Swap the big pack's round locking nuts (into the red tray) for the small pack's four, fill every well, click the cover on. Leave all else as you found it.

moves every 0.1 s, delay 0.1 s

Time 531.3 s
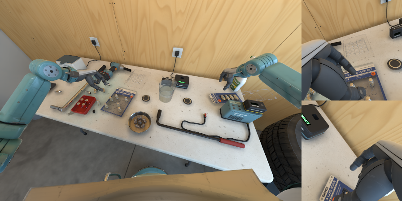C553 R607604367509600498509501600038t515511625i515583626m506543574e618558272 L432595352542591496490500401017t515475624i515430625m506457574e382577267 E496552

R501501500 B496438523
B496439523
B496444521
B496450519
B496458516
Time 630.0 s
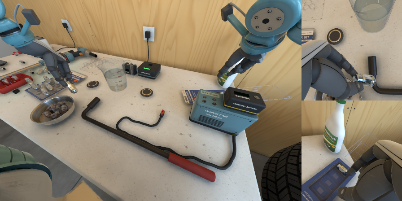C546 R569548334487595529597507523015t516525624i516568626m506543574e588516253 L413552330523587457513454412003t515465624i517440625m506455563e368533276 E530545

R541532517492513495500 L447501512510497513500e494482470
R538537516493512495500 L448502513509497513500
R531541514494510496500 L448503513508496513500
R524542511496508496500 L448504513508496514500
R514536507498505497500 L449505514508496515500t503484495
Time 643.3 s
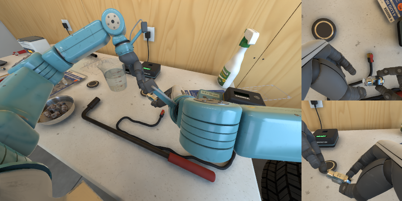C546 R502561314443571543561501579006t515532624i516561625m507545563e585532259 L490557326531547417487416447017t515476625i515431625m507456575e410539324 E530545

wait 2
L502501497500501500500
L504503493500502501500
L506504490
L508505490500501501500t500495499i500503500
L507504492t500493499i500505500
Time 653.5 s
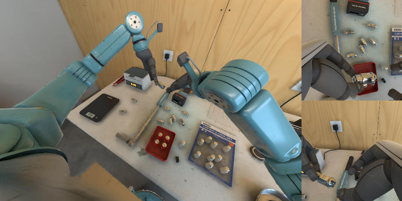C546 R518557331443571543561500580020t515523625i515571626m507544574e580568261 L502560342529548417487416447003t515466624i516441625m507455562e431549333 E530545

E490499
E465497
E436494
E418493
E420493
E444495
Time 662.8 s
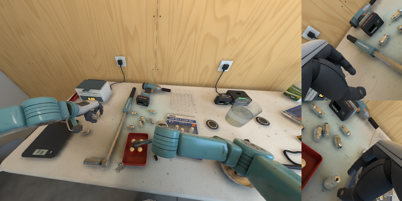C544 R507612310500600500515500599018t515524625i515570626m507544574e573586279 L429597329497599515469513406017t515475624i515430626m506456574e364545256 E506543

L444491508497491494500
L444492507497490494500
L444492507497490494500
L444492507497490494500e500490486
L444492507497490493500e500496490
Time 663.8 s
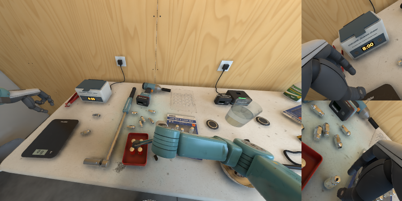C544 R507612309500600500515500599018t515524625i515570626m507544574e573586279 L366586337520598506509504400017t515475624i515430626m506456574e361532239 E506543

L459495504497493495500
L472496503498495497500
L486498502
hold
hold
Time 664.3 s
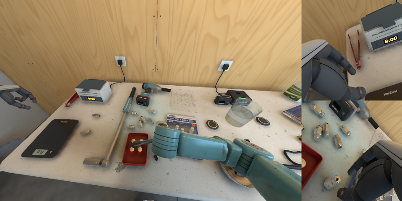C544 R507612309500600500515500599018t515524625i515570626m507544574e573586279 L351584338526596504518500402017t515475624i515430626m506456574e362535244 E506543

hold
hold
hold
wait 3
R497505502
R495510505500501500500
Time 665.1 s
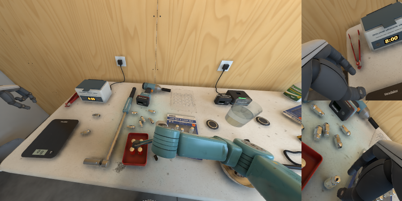C544 R506612310500600500515500599018t515524625i515570626m507544574e572586279 L351584338525597505518500402017t515475624i515430626m506456574e362535244 E506543

R495515505
R496517504t500503500i500495500
R498514502t500506500i500493500
R500510501i500493500
Rt500505500i500493500
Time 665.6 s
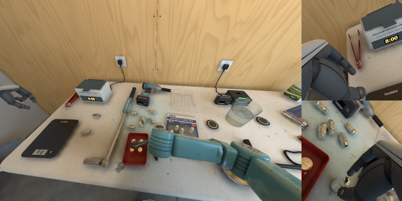C544 R504620312500600500516500599012t515527625i515565626m507544574e572588278 L351584338525597505518500402017t515475624i515430626m506456574e362535244 E506543

R500501500t500504500i501493500
Rt500504500i501493500
Rt500502500i500497499
Rt500506498i501492497m500500499
Rt501513496i502486495m500500497
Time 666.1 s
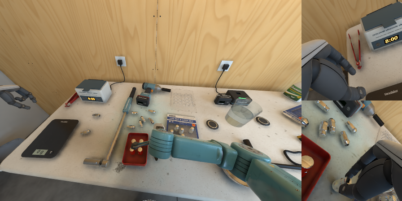C544 R505620312500600500516500599006t515531625i516559627m507544574e572588277 L351584338525597505518500402017t515475624i515430626m506456574e362535244 E506543

Rt502518494i503482493
R500500500m500500497
R500499500t502518494m500500497 L501499501500499500500
R500495500m500500497 L510492507499496498500
R501488500m500500497 L522484514497492495500
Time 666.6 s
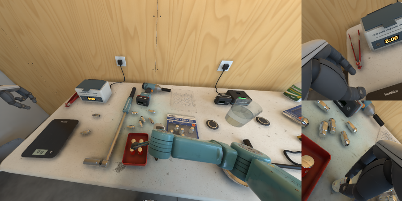C544 R505620312500600500516500599004t515532624i516557626m507544570e572588278 L351584339526597505520500402017t515475624i515430626m506456574e362535244 E506543

R507476503500498500500e506488508 L532478521496488493500
R515467506500495500500m500500497e516482509 L537473525496486492500
R528467510501490500500e533480504 L539471526496486492500
R540473514501486500500m500500497e549479495 L539471525496485492500
R547483517501483500500 L540471526495485492500
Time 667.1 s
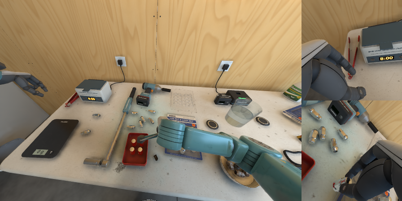C544 R513606315500600501505499600004t515532624i516558626m507544566e585580279 L370571351538593505540489409017t515475624i515430626m506456574e365541257 E506543

R547493517501483500500m500500497 L540471526495485491500
R538504514501487500500 L540471526496485491500e519499541
R525511509501492500500 L539471525496486492500
R512509504500496500500 L539471525495486492500
L540472526495485492500
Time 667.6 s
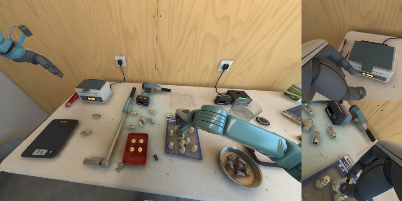C544 R532606322499600503482497598004t515532624i516558626m507544563e603575270 L389556363549587509559475423017t515475624i515430626m506456574e373541275 E506543

L540472526496485492500
L540472525496485492500
L540472525496485492500
L539472524496486492500
L534475521497488493500
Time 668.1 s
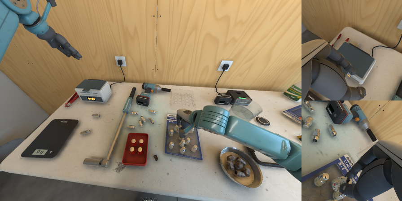C544 R533606322499600503481497598004t515532624i516558626m507544563e604574269 L411540377559579517572458445017t515475624i515430626m506456574e392532295 E506543

L527481517497490495500
L515489510498494497500
L505496503500498499500
L500500500
hold
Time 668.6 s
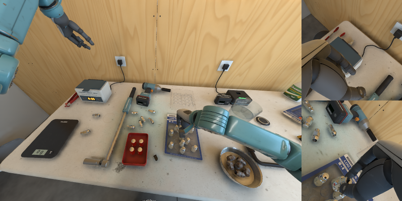C544 R533606322499600503481497598004t515532624i516558626m507544563e604575269 L423532385562575522576450458017t515475624i515430626m506456574e406523302 E506543

hold
R500505501500498499500
R499510501500497499500
R499518501500497499500
R499524501500497499500t503518494m500501500
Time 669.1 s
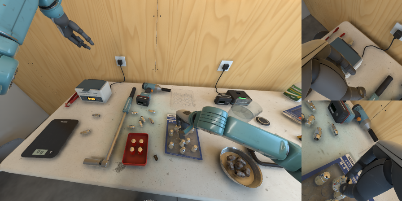C544 R533609322500600502479498598004t515532624i516558626m507544563e604576268 L423532385562575522576450458017t515475624i515430626m506456574e406523302 E506543

R500524501
R500519500
R500512500
R500507500
hold
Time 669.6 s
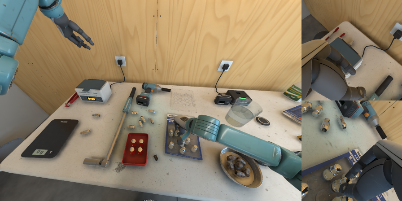C544 R532619322501600502476498597004t515532624i516557626m507545563e604579265 L423532385562575522575450457017t515475624i515430626m506456574e406523302 E506543

R500501500
hold
hold
R500501500t501509497i501491497 L498508495499503502500t500502500i500498499
Rt500499500i500499500 L496518489499506505500
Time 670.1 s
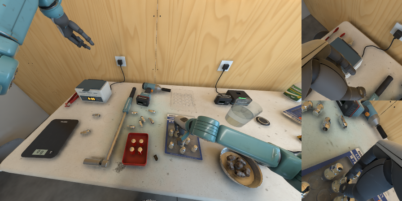C544 R532620322501600502476498597004t515532624i516558626m507545563e604580265 L423533384562576521575451456017t515476624i515430626m506456574e405524302 E506543

Ri500501500 L494530481498510508500t500502500i500499500e472524488
R499499500t500499500i500502500 L492539475498513510500
R500495500t500499500i500502500 L491544471497515511500
R500489500t500498500i499502500 L491545470497515512500
R500485500t500495500i499507500m500498503e502492506 L492545470497515512500
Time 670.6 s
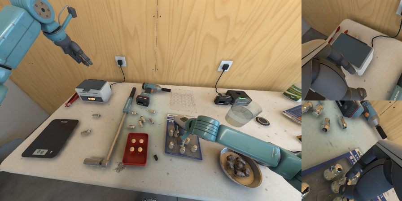C544 R533619323501600502476498597008t515530624i516560626m507545563e604579265 L419552372551586507573462443020t515477624i515429626m506456574e392536296 E506543

R500486500m500499503 L492545470496516512500
R500492500t500498500i500504499m499499507 L492545470496516512500
Rt500501500m499501505 L492544471497515511500
Rm500500503 L492545470497515511500e480509474
Rm500500502 L492545470496515512500e482506475
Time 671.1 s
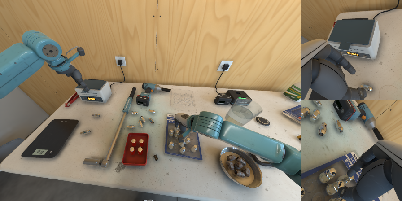C544 R532614323501600502476498597014t515527624i515566625m506544569e604577267 L413579354527596489559475424020t515477624i515429626m506456574e377548280 E506543

R500500500m500500502 L492545470496515512500
Rm500500502 L492546470497515512500
Rm500500502 L492545470497515512500
Rm500500502 L492545470497515511500
Rm500500502 L493545470497515511500
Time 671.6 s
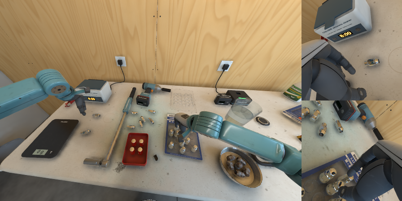C544 R532614323501600502476498597013t515527624i515566625m506544572e604577267 L409601339503598480543481412020t515477624i515429626m506456574e371550271 E506543

Rm500500502 L493543471497514511500
L495534477498511509500
L496524484499508506500
L498512492499504503500
hold
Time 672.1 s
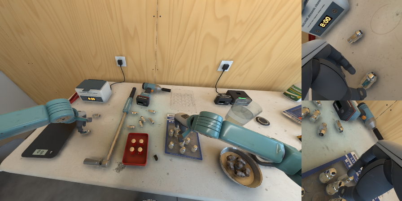C544 R532614323501600502476498597013t515527624i515566625m506543574e604577267 L405619326483596478526483405020t515477624i515429626m506456574e368553263 E506543

hold
L500500500
L500501500
L501506501500499501500
L502512503499498502500
L502517503499498502500
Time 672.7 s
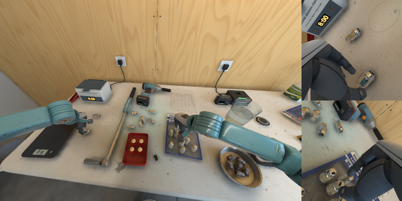C544 R532614323501600502476498597013t515527624i515566625m506543574e604577267 L405622327482596477528483406020t515477624i515429626m506456574e369555265 E506543

L500518501500498502500t500497500i500503500
L499514499t500495500i500506500
L499510499
Lt500496500i500506500
L500503499t500496500i500505500
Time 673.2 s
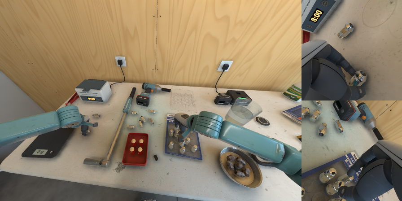C544 R532614323501600502476498597013t515527624i515566625m506543574e604577267 L405628327480595477530484406013t515473624i515434625m506456574e370557266 E506543

Li501506500
Lt500496500i501506500
Lt500496500i500502500
Li501505498m500500499
Lt501491497i502511496m500500497
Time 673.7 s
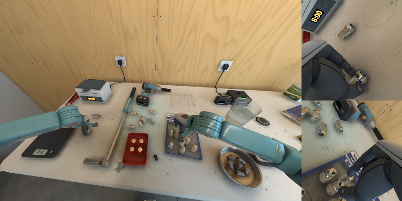C544 R532614323501600502476498597013t515527624i515566625m506543574e604577267 L405628327480595478530484406007t515469625i515438626m506456574e370558266 E506543

Lt502485495i503517494
R499498500500499499500t500497500i500503500 L500501498t502484494m500500497
R491489503499495496500 L501496498t502484495i503517494m500500497
R482478506498491494500t500498500 L502491499499501501500m500500497
R475469508496488491500 L509485501501503503500t501490497i502512496m500500497
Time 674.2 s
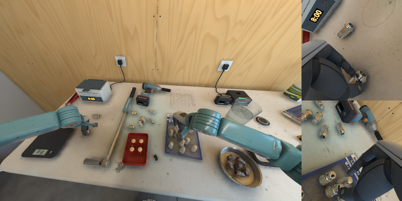C544 R530611323505600502472500596017t515525624i515569625m506544574e603576269 L405627326480595477530483406006t515468624i516440625m507456570e370557266 E506543

R470464509495486489500 L519482500504506506500t501494498i501508498m500500497e505499510
R468461509495485489500 L529483499506510509500t501493498m500500497
R468461509495484489500 L535486499506513511500t501490497i501510497m500500497
R469461509495484489500 L538489498507513513500t501488497i501512496m500500497
R469462509495485489500e460463525 L538490498507513513500t501487496i502513495m500500497
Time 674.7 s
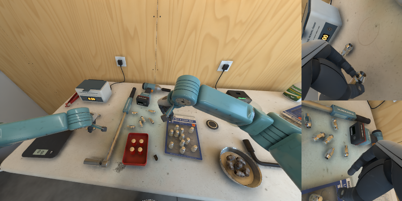C544 R513589328527596497446518582017t515524624i515569625m506544574e580560291 L420618327460591492513497401006t515469624i515440625m507456565e377562275 E506543

R472467507496487491500e466459519 L538490498507513513500t502485496i503515495m500499498
R478473506497489493500e475459512 L538490499507513513500t502484495i503516494
R488484503499494496500e487474505 L539489498507514513500
R496495501500498499500 L538490498507513512500e532506526
L534492498506511510500t501486496i501514495e532483535
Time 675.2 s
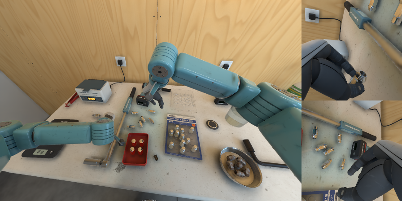C544 R504578331538592497437528572017t515524624i515569625m506544574e569544297 L438613327442581514490510401006t516469624i516440625m507455563e389569286 E506543

L528494499504510508500t501488497i501512496e536455543
L523494499504509508500t501486496i502515495e543443542
L525493498505509510500t502483495i503516494e557444536
L531491498506511512500e569450528
L535490499507512513500e573459518
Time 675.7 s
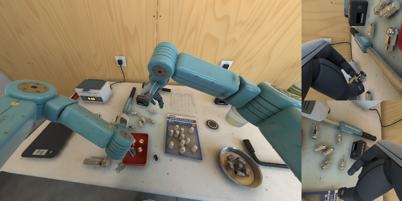C544 R504578331538593497437528572017t515524624i515569625m506544574e569544297 L455608327433565536466517408006t516469624i516440625m507455563e420543308 E506543

L536491498507513513500e570469508
L536491498506513513500e564477500
L536490498506513512500t501486496i502515495e558482494
L536490498507513512500t501491497i501510497m500500499e551486491
L536491498507513512500t501493498i501507498e546491488
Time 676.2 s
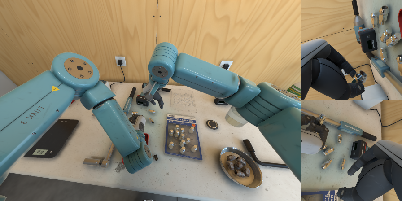C544 R504578331538593497437528572017t515524624i515569625m506544574e569544296 L474601327432542560441517421007t516469624i516440626m507455563e454531308 E506543

L536491498507513513500
L535491498507513513500
L535491498507514512500m500500501
L535491499507514512500e520501491
L535491499507513513500e512505495
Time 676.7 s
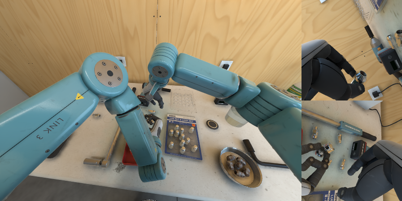C544 R504578331538593497437528572017t515524624i515569625m506544574e569544297 L494596327443517580420510441007t516469624i516440626m507455563e471530302 E506543

L534491499507513512500i501508497e509507496
L529492499506512510500t501490498i501510497e508504496
L521494499504509508500t501489497i501512496e504503498
L512496500503506505500t500493498i500508498m500500499e500502500
Lt500492498i501508498
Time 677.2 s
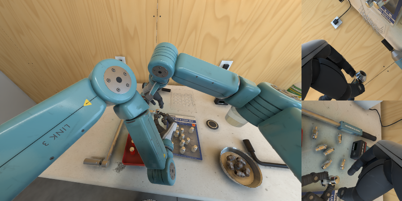C544 R504578331538593497437528572017t515524624i515569625m506544574e569544296 L508591327457500590410500457007t516469624i515440625m507455563e474532300 E506543

Lt501491497i502510497
L500500500t501489497i502512496
Lt501486496i502515495
R500501500 Lt501485495i502516494
R501502500500500499500 Lt501484495i503517494
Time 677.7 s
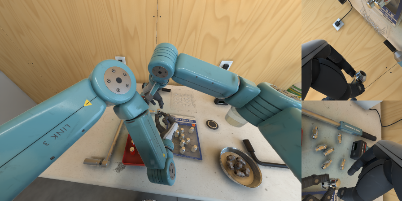C544 R504578331538593497437528572017t515524624i515569625m506544574e569544297 L508591327457500590410500457006t516469624i516440625m507455562e474532300 E506543

hold
R500500500
hold
hold
R498501502496500498500 L500499500495500498500e489501506
R496502504492499495500 L500498500491499496500e479502511
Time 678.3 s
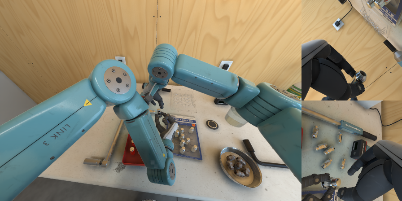C544 R504578331539592497437529572017t515524624i515569625m506544574e569544297 L508591327457500590410500457006t516469624i516440625m507455562e474532300 E506543

R495502505490499493500e480488503 L500498500489499495500e475503512
R495501504490499494500e481483502 L500497500490500495500e476504511
R498500502494500496500
R499500501
hold
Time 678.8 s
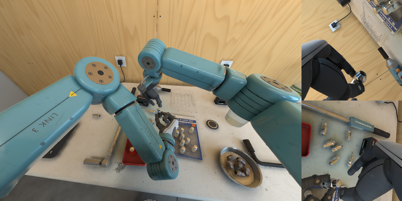C544 R503579332547587484440545566017t515524624i515569625m506544574e561539298 L508591327457517589410500456006t516469624i516440625m507455562e463533305 E506543

hold
Le498503501
Le486517506
L501500500e477533508
Le474539506
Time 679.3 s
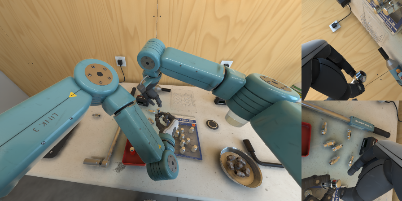C544 R503579332547587484440545566017t515524624i515569625m506544574e560539298 L508591327457517589410500457006t516469624i516440625m507455562e461536307 E506543

L500500500500500500500e474540503
Le476541499
Le478542496
Le480542492
Le482542488
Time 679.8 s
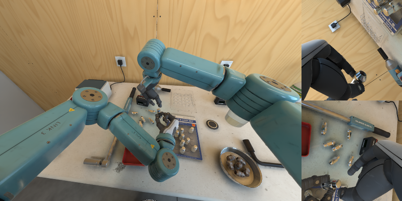C544 R503579332547587484440545566017t515524624i515569625m506544574e560539298 L508591327457518588410499456006t516469624i516440625m507455562e448558307 E506543

Le484542484
Le486542481
Le488541477
L500499500e491540473
Le493539470
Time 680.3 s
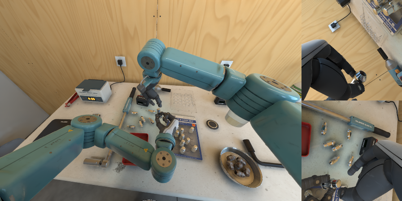C544 R503579332547587484440545566017t515524624i515569625m506544574e560539298 L508591327457518588410499456006t516469624i516440625m507455562e439585295 E506543

Le496534471
hold
L500500500
hold
hold
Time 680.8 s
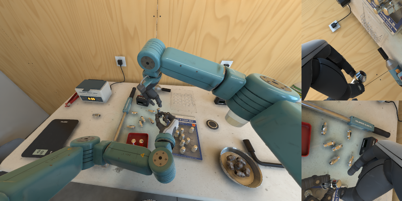C544 R503579332547587484440545566017t515524624i515569625m506544574e560539298 L508591327457518589410499456006t516469624i516440625m507455562e438594287 E506543

R502504499
R504508497501500501500
R505511496502500501500
R505512496t500504500i500499500
R504511497t500506500i500496500
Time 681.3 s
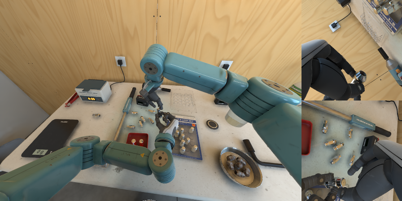C544 R504583331546587486439543567016t515525624i515569625m506544574e564542297 L508591327457517589410499457006t516469624i516440625m507455562e438593287 E506543

R503508498
Rt500505500i500496500
Rt500504500i500496500
R500500500t500504500i500496500
Rt500504500i500496500
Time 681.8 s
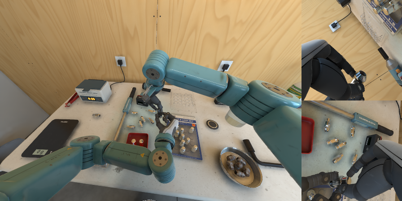C544 R505585330547587486439543567007t515532624i516564625m506544574e565543297 L508591327457517589410499457006t516469624i516440625m507455562e438593287 E506543

Rt500505500i500496500
Rt500501500i500499500
Rt501507498i501494498m500500499
Rt501513495i502487495m500500497
Rt502517493i503484494 Lt500488497i502513496
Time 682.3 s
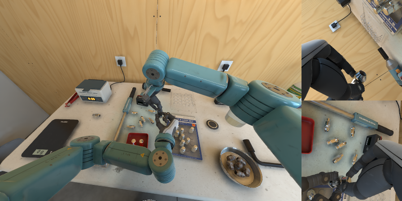C544 R505585330547587486439543567003t515535625i516561625m506544573e565543297 L508591327457517589410499456006t516469624i516440626m507455562e438593287 E506543

R500499500t502516494m500500497 L500498500t500496499i501504499
R500497500t501517494m500500497 L500497500t500501500i500499500
Rm500500497 Lt500501500i500499500
R500499500m500500497 L500499499t500502500i499498500
R500497501 L502499495t500502500
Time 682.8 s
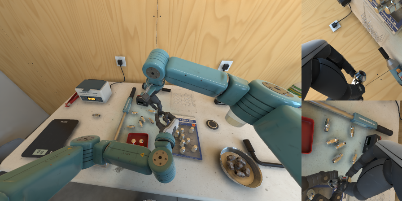C544 R505584330547587486439543567002t515535624i517561625m507544569e565543297 L508590327457517589410500456009t516471624i516438626m507455562e438593288 E506543

R499494502t502516495m500500497 L504499490t500506500i500493500m500500502
R500487503502500501500 L501499488498498499500t500506500i500492499m500503504
R503481503503500502500m500500497 L495500489496496498500t499500500i500498499m500500505
R511480502507501504500 L480504499492493497500t500502500i500496500m500502507
R519486500511503505500 L465509510488489495500t500502500m499500506
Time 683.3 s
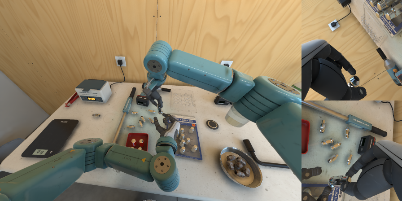C544 R506578332545589489439540568002t515535624i517561625m507544565e565540297 L507590322454522586412499453016t515475624i515432625m507456567e441595286 E506543

R526502499514504507500t503516494m500501498 L457511516487487494500i500497500m499500506
R530519498515503508500e549518485 L456512517487487494500
R530534497515503509500e549526480 L456511518487487493500
R527543497514503508500e543532476 L456511517487487492500m500500501
R522548498512503506500e533534476 L455512517488487492500
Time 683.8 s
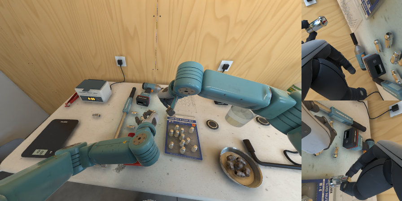C544 R521589332530594513440508580002t515535624i517561625m507545563e592550288 L481598331440550563426495433020t515478624i515428625m506457573e426597282 E506543

R516548498509502505500e524531478 L455512517489487492500
R510539499505501503500 L455512518489486491500
R505526499503500501500 L456511518489486490500
R502513499 L456511517490487490500
L455511517491487490500
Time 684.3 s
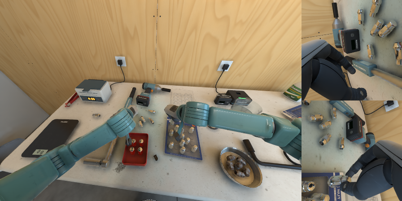C544 R526606331526594522441497581002t515535624i517561625m507545562e598561281 L459604338438569537442491419020t515478624i515428625m506457574e415597278 E506543

L455512517491486489500
L455512517491486489500
L455511517492487488500
L455511517493487488500
L455512517494486488500
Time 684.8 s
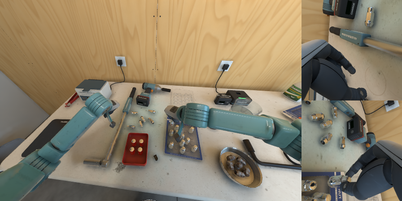C544 R526606331526594522441497581002t515535624i517561625m507545562e599562281 L432612347451587507463487408020t515478624i515428625m506457574e402594273 E506543

L455512517494486488500
L455512516494486488500
L456511515495487488500
L464510513497489490500
L474507509498492493500
